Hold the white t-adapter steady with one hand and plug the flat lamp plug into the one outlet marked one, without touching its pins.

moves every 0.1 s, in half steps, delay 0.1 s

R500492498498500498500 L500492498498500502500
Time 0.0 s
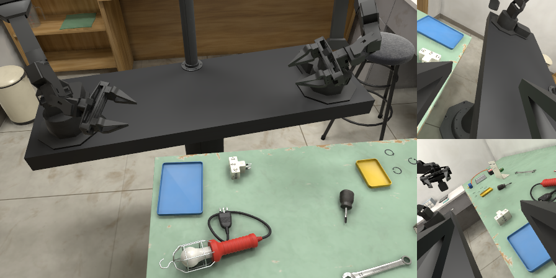C546 R443638405597509479477529407066 L554624429404525484480485597066

R505492495496498499500 L495496493495504495500
R508492489491494503497 L487504484492510488500
R513492482487490506500 L471516467484522473500
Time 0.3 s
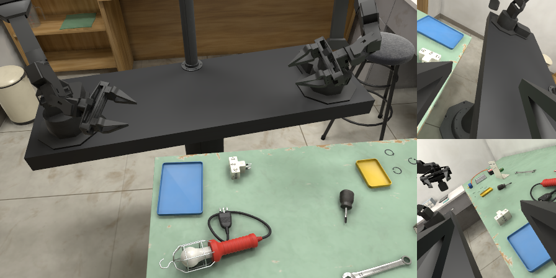C546 R443638405597509479477529407066 L554624429404525484480485597066

R518492477480486509500 L456532450479534456496
R523494470476482512500 L441546431470546440500
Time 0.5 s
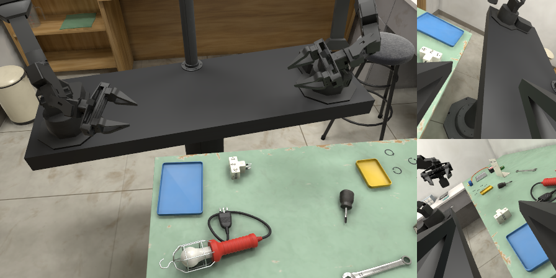C546 R443638404598510481479528406063 L553625428405528487482487598066

R528498464471476517484 L427558416463556429493
R536500457464472522500 L417566405458560424500
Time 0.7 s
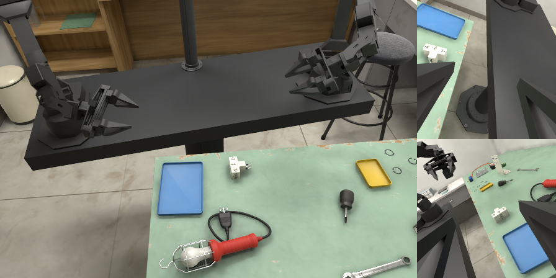C546 R445639402598514485483521404063 L548629423410544497495496600062

R541504450459468527487 L412570398454562423497
R546506445452466530500 L410570395449564428500
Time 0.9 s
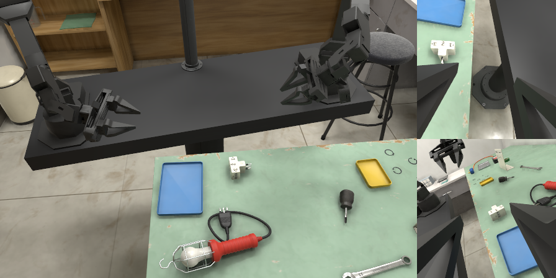C546 R448640399598519491489512401047 L542635416421562506512506599055

R547508441450466532500 L415566394447564432500
R549508439448466532500 L416564396444564436500
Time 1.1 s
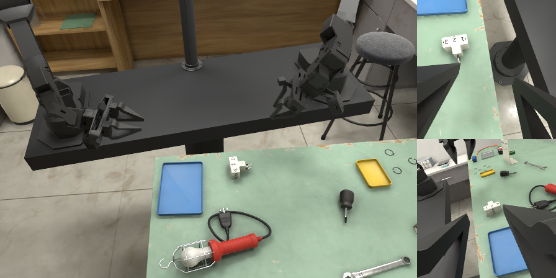C546 R451641395596527498498500400034 L534642408438578509531514594052

R551508440446468533500 L417562394442562437500
R551506440446468531500 L415562392439562441500
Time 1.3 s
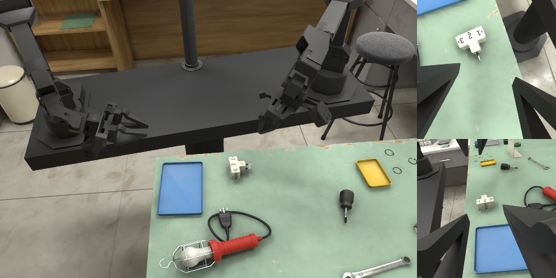C546 R455642391593536503508487401034 L528648400455589507551519584052

R549504439446470531500 L413560390436562444500
R547504441448472530500 L414560388432564446500
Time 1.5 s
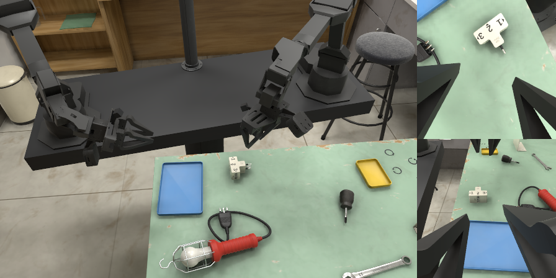C546 R458644386589545505519474405034 L521655391471596499568521570052

R542502444451476526500 L416560386430564447500
R537500451456480523500 L419556393429562451500
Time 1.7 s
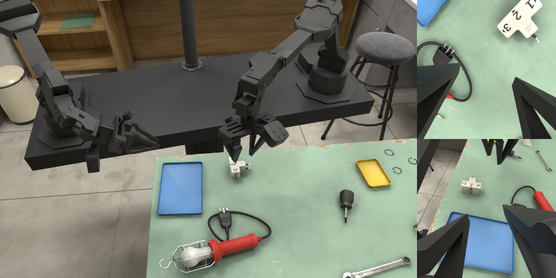C546 R461645383585552506527466410034 L516660385482598490579521557052

R529496458462484518500 L427550402434556456500
R524494466469488513500 L441534419443546466500
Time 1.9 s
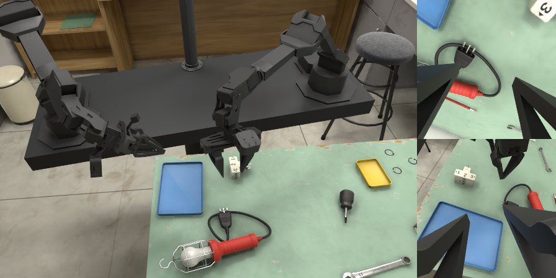C546 R464646379581559505536458417034 L509667377494596474591516538052

R519492473474490510500 L456516438455534476500
R514490480481492507500 L471498456470522487500
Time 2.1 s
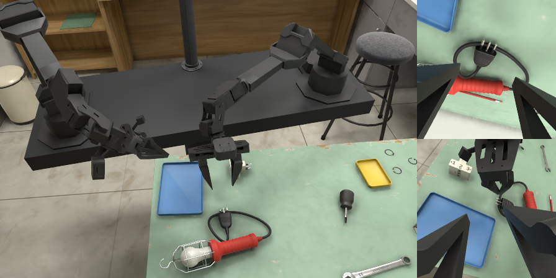C546 R466647376576565502543451424034 L502674368501590456598507517052

R511486486 L482486473
hold
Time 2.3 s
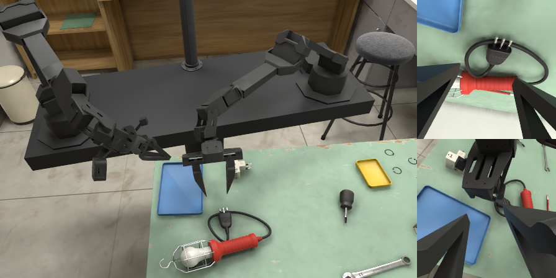C546 R467647374575567501546449427034 L500676365502586449599503510052

hold
L495480491495500505500
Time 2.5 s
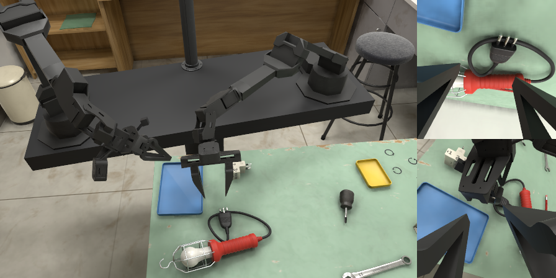C546 R467648374573568500548448429034 L499677364503584446600502507052

L505500483502498511500
L517524472511496516500
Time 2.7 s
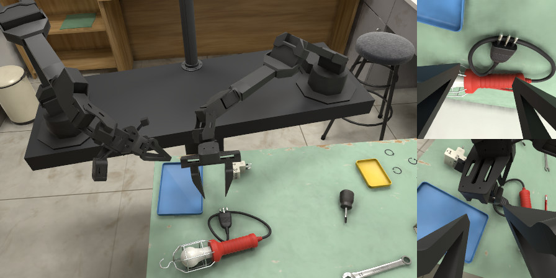C546 R467648374573568500548448429034 L499677364503584446600502507052

L530546465517496519500
L536550455517494519496
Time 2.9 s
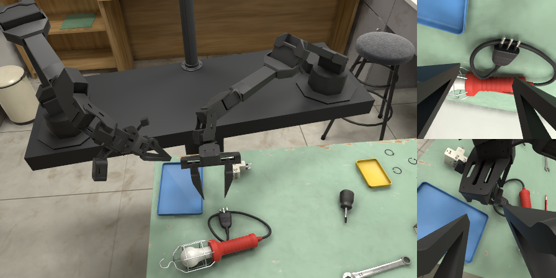C546 R467647374573568500548448429034 L499679363500586448600504507052

L529536458511494518500
L516526468507498515500
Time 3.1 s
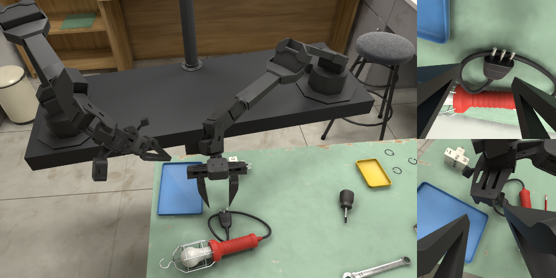C546 R467647373573568500548448429034 L503685360497589454599508509048

L502508478502500513500
L494494485501502508484
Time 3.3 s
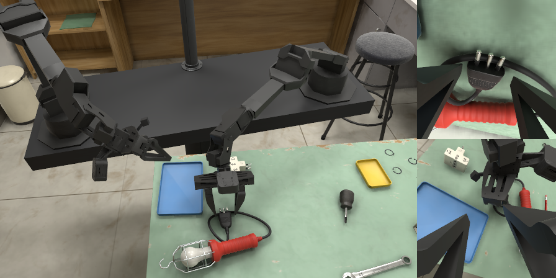C546 R467647373573568500548448429034 L505689358495590457599510511048

L496490489499500506500
L498488489499500504490
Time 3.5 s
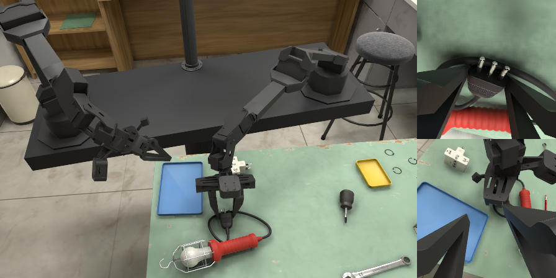C546 R467647373573568500548448429034 L505691357492591458599513511034

L499488492497498504490
L499488492497498504490
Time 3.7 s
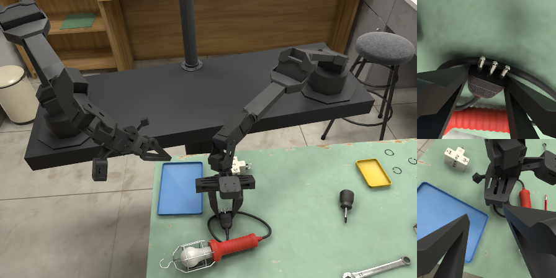C546 R467647373573568500548448429034 L505690357492591459599514510033

hold
hold
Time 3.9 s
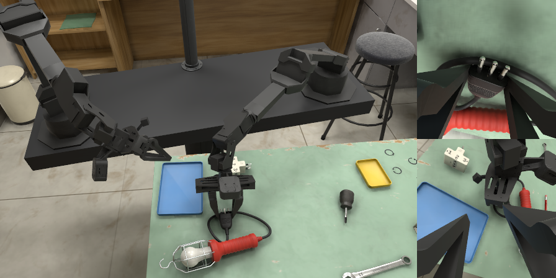C546 R467647373573568500548448429034 L505690357492591459598514510033

hold
R511490498497500495500 L499462494494502509500
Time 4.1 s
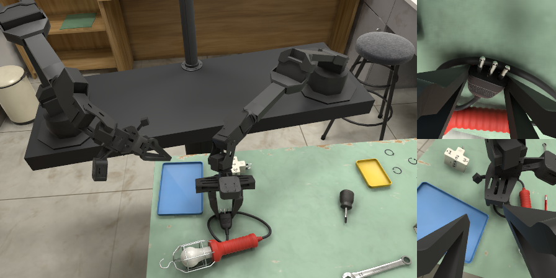C546 R467647373573568500548448429034 L505690357491591459598514511033

R516494499 L497438493491506519500
R523498498 L498424498490516533500
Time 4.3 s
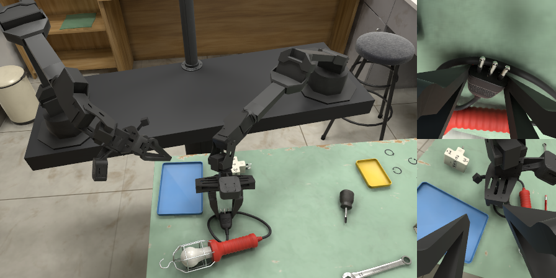C546 R468647373573568500548448429034 L505690357491591459598514510033

R527504497496498497500 L498412502488524547500
R534508494 L497402504488532559500
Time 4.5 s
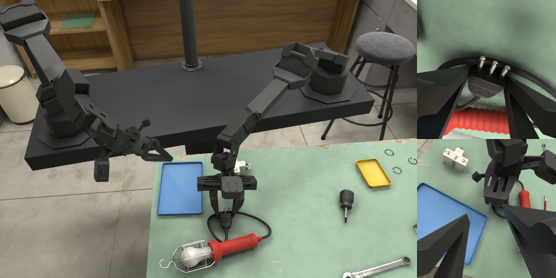C546 R469648374574568500548448429034 L505690357485590459598520506033

R538510490494496497500 L502394502487534567500
R546516490494496497500 L506398503492536572500
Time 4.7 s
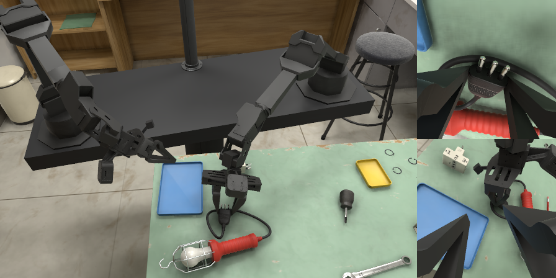C546 R470650374573568500549448430034 L504687359469587461595532496033

R552522491494496497500 L505402505497538575500
R557526489492496497500 L503418509506538574500
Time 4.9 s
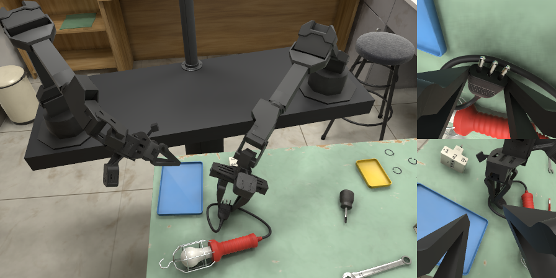C546 R473653373573568501550448431034 L505683360450580466587547483033

R559526490492496497500 L498432512512540573500
R555524487492496497500 L495440517517542568500
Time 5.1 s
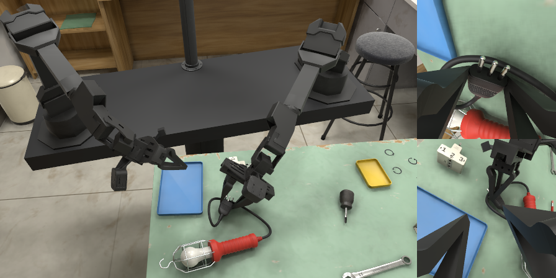C546 R477656373573568501550447432034 L506680361433570475574562474033

R551520488494496497500 L494456521522546563500
R542514489494496497500 L494454521521544556500
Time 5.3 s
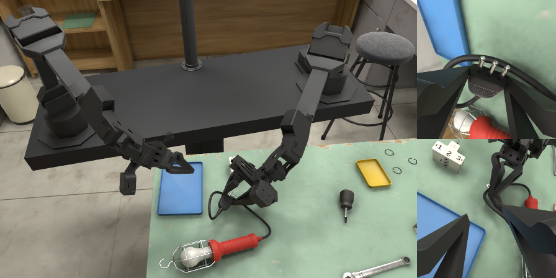C546 R480659372573569501551447433034 L506677362422560483562572469033

R536508490 L496452522518540550500
R530502489494498497500 L497458520512532537500
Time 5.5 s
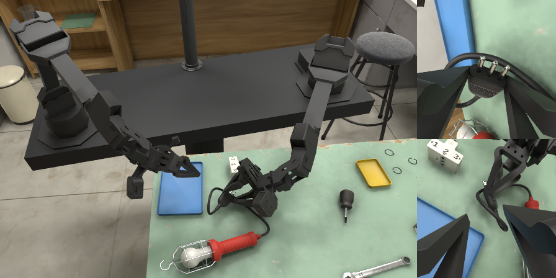C546 R484663372572569502553446434034 L507675365410544501542585469033

R526496490 L497462516505524527500
R520490491 L494466509501514516500
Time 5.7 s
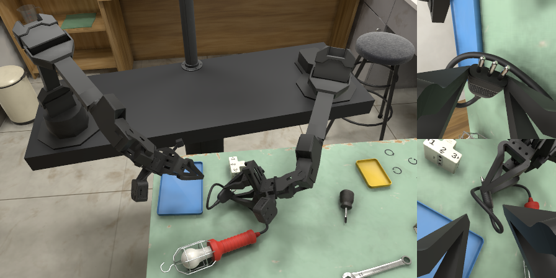C546 R486665371572569502553446434034 L507674367407534512529591471033

hold
hold
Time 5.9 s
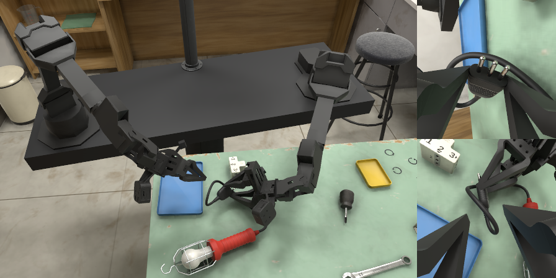C546 R487665371572569502553446435034 L507673368406529518523593471033

L496476497497502506500
hold
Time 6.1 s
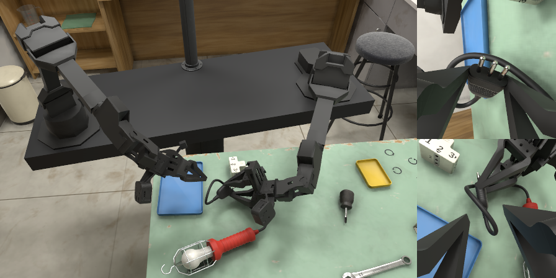C546 R488665371572569502553446435034 L507672368406528518522593471033

hold
hold
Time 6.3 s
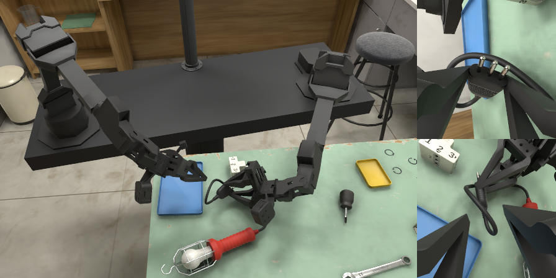C546 R488665371572569502553446435034 L507672368406528519522593471033

hold
hold
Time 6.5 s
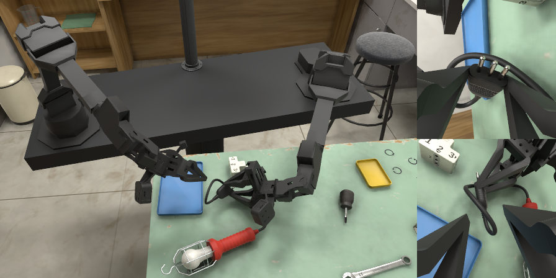C546 R488665371572569502553446435034 L507672368406528519522593471033

hold
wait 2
R529508495504504499500
